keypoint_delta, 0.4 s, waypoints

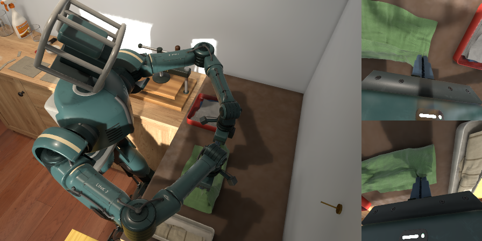R 87 912 488, -11 99 4, -33 0 -94, 2. L 159 912 682, -11 99 5, 33 -1 94, 3. Base. Camera 1017, 0 75 66, 100 -1 0

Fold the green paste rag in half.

R459516510511501501508501493 L463516510509501501505501493 B500500500
